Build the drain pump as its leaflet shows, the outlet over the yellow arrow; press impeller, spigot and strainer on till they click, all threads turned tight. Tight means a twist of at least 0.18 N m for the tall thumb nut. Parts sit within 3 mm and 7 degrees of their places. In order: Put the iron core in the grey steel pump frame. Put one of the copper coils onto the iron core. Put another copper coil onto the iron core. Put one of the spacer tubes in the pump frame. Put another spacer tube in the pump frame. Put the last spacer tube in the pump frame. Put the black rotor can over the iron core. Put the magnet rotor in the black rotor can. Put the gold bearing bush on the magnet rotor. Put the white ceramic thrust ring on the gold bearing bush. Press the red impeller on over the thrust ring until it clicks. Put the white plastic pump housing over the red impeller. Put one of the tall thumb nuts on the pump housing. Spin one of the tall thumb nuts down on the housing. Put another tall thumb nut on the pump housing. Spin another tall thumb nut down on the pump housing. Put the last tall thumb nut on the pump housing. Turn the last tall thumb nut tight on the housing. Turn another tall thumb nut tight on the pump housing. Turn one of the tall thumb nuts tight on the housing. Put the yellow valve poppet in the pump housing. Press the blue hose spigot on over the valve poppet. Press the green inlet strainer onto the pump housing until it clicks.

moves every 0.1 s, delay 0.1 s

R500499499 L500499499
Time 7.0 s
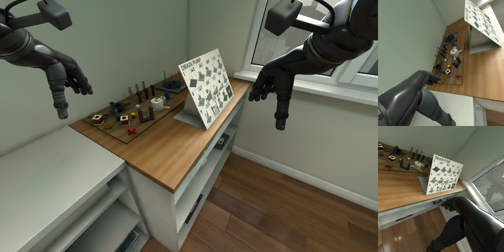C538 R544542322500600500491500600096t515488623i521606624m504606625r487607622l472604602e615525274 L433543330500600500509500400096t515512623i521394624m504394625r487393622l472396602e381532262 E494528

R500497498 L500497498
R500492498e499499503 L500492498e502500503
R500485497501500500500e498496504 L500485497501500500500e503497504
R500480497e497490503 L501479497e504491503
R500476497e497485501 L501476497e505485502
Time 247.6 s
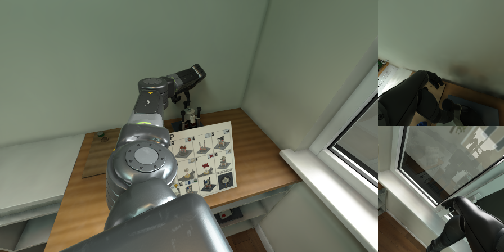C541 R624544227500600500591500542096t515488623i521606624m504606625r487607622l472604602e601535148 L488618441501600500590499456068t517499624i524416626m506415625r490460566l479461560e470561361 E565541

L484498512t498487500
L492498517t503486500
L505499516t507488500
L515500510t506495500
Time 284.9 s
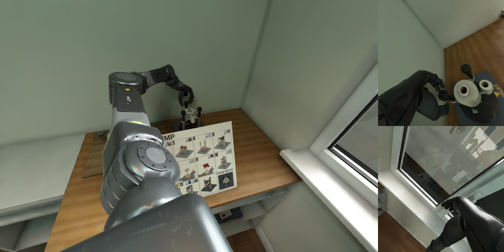C541 R624543227500600500591500542096t515488623i521606624m504606625r487607622l472604602e601535148 L496618440500600500418500442040t516481624i524425626m506426625r490459563l479461556e450555356 E565541

L501492498500498500500r500500502l500500502
L504481495500495500500
L507476492500487500500
L509483490500477500500r500501501l501500501
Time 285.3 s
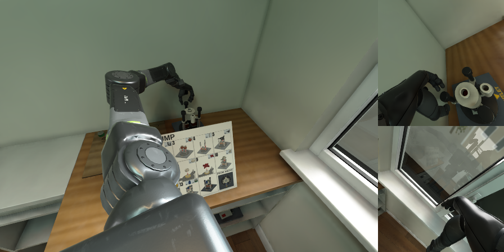C541 R624543227500600500591500542096t515488623i521606624m504606625r487607622l472604602e601535148 L497613439500600500423500436041t515481624i524425626m506426625r490459565l478461559e447552355 E565541

L511491489500470500500
L513495490500468500500
L514495490500467500500
L513496490500466500500
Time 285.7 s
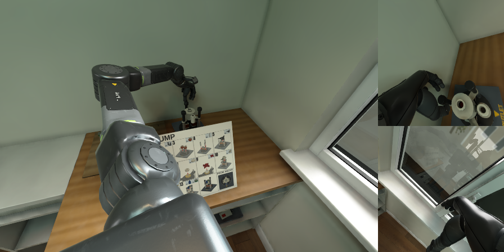C541 R624543227500600500591500542096t515488623i521606624m504606625r487607622l472604602e601535148 L501611436500600500451500413041t515481624i524425626m506425625r490460566l479461559e443548353 E565541

L513495490500465500500
L513495490500464500500
L514495490501464500500
L514495489501464500500
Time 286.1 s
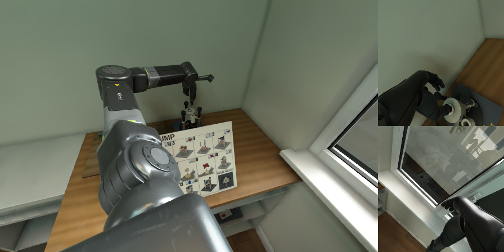C541 R624543227500600500591500542096t515488623i521606624m504606625r487607622l472604602e601535148 L506609431500600500502500400041t515481624i524425626m506425625r490460566l479461559e447551355 E565541

L514496489500464500500
L514496489499464500500
L513497489499464500500
L513497489500464500500
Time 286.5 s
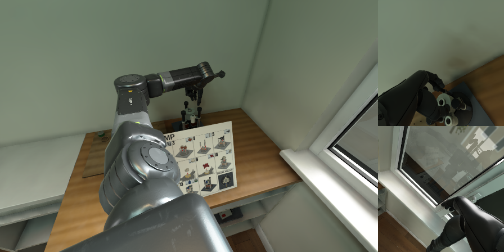C541 R624543227500600500591500542096t515488623i521606624m504606625r487607622l472604602e601535148 L511608427501600500549500413041t515481624i524425626m506425625r490460566l479461559e459560359 E565541

L511500489500467501500e538516507
L509509491499477501500
L505514494499487500500
L502511497
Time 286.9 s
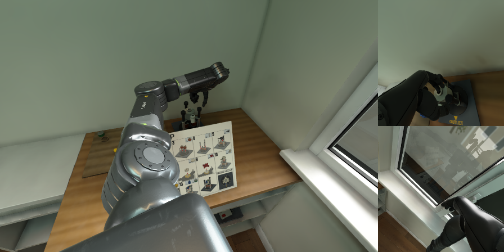C541 R624543227500600500591500542096t515488623i521606624m504606625r487607622l472604602e601535148 L515611424500600500575500434041t515481624i524425626m506425625r490460566l479461559e469565361 E565541

L499503498500498500500
hold
hold
L501505499
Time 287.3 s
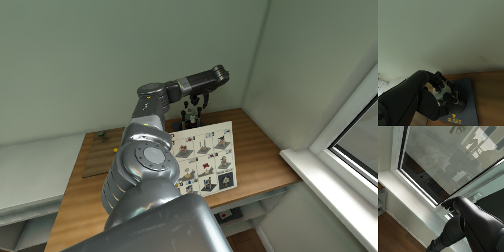C541 R624543227500600500591500542096t515488623i521606624m504606625r487607622l472604602e601535148 L515612424500600500576500435041t515481624i524425626m506425625r490460566l479461559e470566361 E565541

L501512499
L500515499
L499512499
L499506499
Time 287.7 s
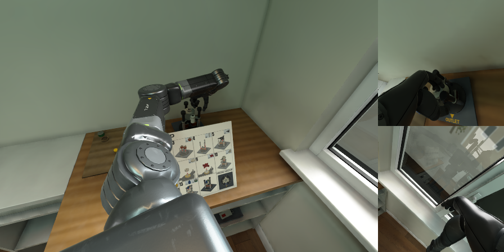C541 R624543227500600500591500542096t515488623i521606624m504606625r487607622l472604602e601535148 L515617424500600500576500435041t515481624i524425626m506425625r490460566l479461559e470567361 E565541

hold
hold
hold
Lt500495500i500506500m500505500
hold
